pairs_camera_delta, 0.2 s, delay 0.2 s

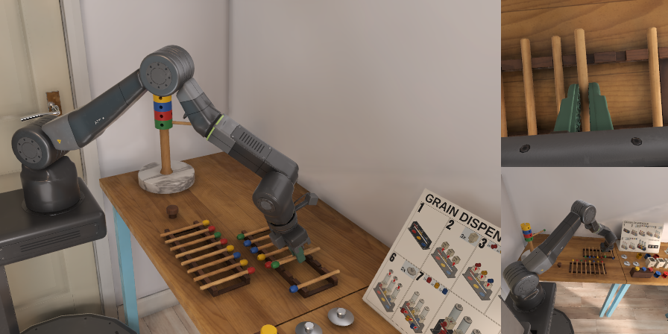R 123 227 1274, 33 73 60, 52 39 -76, 9. Camera 800, 2 -90 -44

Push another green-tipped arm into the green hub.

position x=-61 y=-73 z=+41 rotation rx=-0.1 ry=-6.0 rz=-2.5 grip=-9
